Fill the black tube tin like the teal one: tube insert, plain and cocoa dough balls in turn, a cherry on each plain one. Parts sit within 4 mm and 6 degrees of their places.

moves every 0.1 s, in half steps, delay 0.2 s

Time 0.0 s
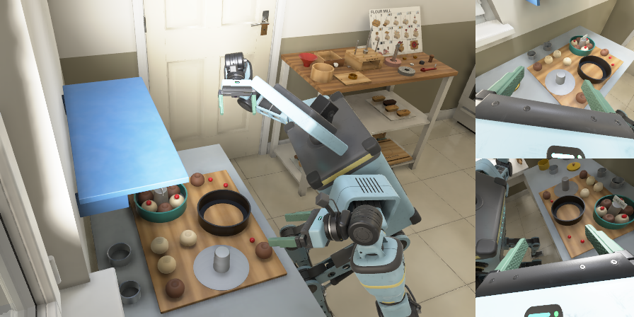C537 R515694577510557418401499487110e530724664 L539689433418547533545517588110e619732401

hold
R500496500 L500496500
R502490499e498492496 L502488499e500490500
R503480501e500484496 L503480501e500482500
R503470501e502474495 L503470501e501472502
R500462500e504464496 L500462500e503462501
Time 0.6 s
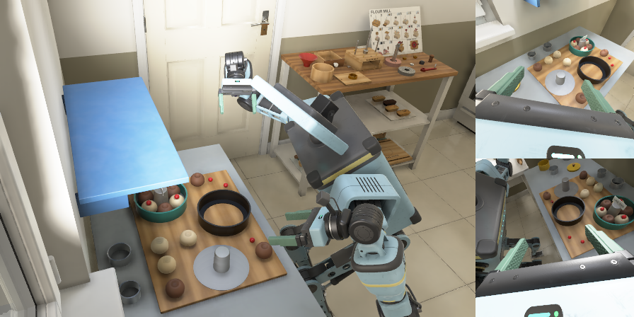C537 R515693577510557418401499487110e530724664 L539688433418547533545518588110e619730401

R500454500e504456494 L500454500e505454502
R500448500e500454491 L500448500e506446499
R500446500e500452491 L500446500e506446499
R500450500501500502500e502454495 L500450500e506450499
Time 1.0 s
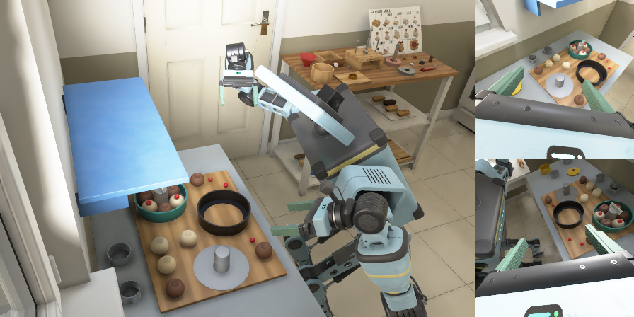C537 R515683578510557418401499487110e531716663 L539678433418546533545518588110e620722401

R500452500e503454496 L500452500e507452501
R500454500e504456498 L500454500499500503500e507454501
R500456500e503458496 L500456500e504456500
R500460500e503462496 L500460500500500500500e503458501
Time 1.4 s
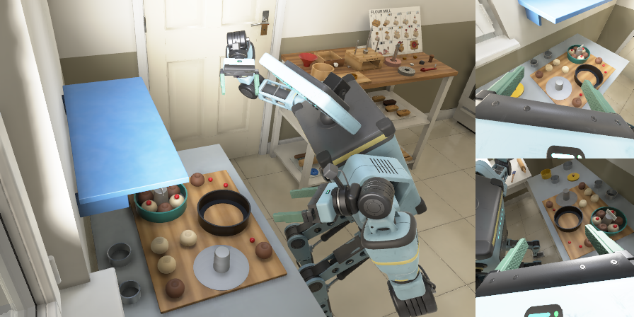C537 R515672578510557419401499487110e531705661 L539667433418546533545518588110e621710401

R500458500e504460498 L500458500e503456501
R500456500e504458498 L500456500e504454500
R500458500e504460498 L500458500e504456500
R500462500e504462500 L500462500e504460500
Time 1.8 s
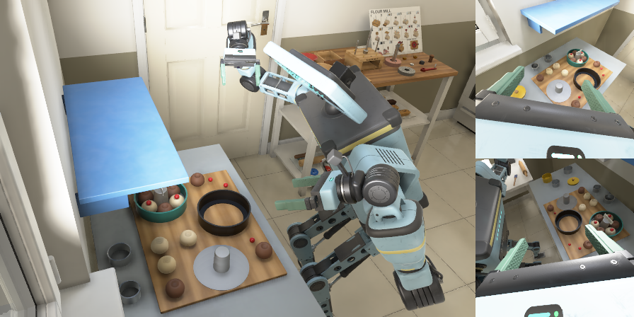C537 R515663578510557419401499487110e531696660 L539658433417546533545518588110e622701401

R500462500e504464500 L500462500e504462500
R500462500e504464498 L500462500e504462500
R500462500498500501500e506464499 L501462502e505462502
R500458500e506460499 L501460502e505458502
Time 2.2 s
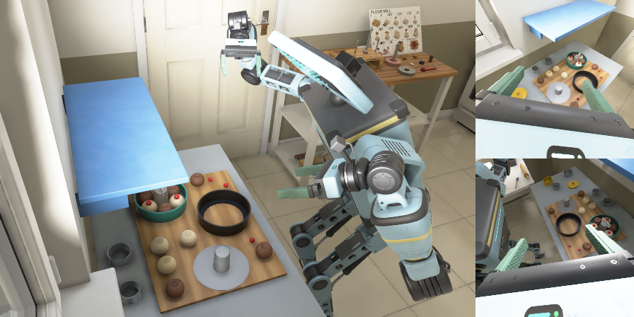C537 R515654578510557419401499487110e532688660 L540649433417546533545518588110e623691401

R500458500e506456499 L500458500e505458502
R500458500e506456499 L500456500e507456501
R500462500e508460498 L500460500e507460501
R500460500e510456497 L502460499e508458503
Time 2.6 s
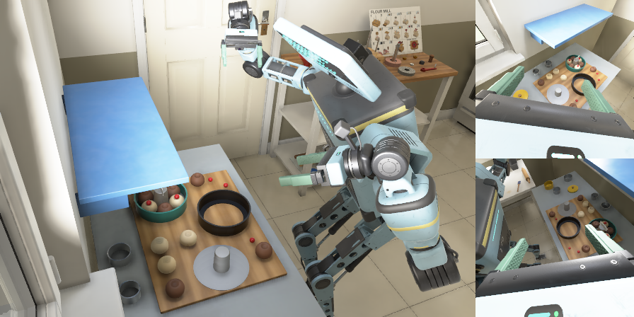C537 R515645578510557418401498487110e533679659 L540641433417546533545518588110e624682402

R500458500e513452500 L500458500e511454504
R500462500e516454501 L497464499e511456504
R498474501e520462503 L497474499e509466504
R496486500502500499500e514474502 L497484499e506478504
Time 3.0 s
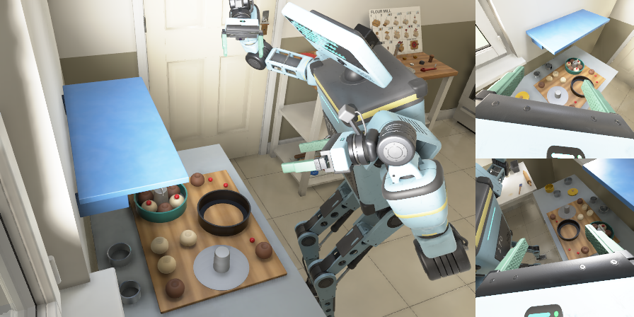C537 R515636578510557418401498487110e535669659 L540631433417546533545518588110e626672402

R496496500501500497500 L496496500
R497502499 L496502500501500497500
hold
hold
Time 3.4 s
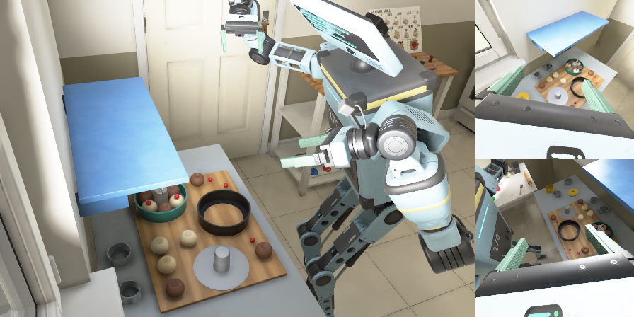C537 R514634577511557418401500487110e538664659 L539630433418546533545518588110e627667403

hold
R500498500
B504501500
B516504500
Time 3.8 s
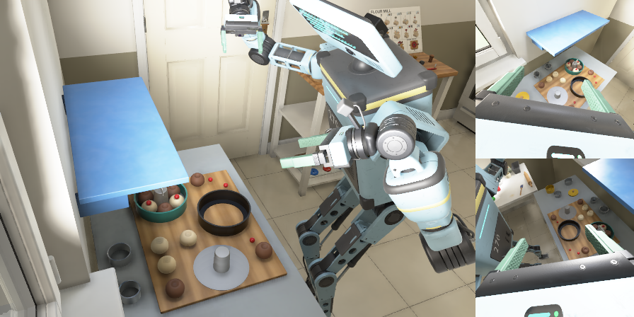C537 R515634577510557418401499487110e538664659 L539629433418547533545517588110e627666402

B531508500
B539510500
B537509500
B524506500
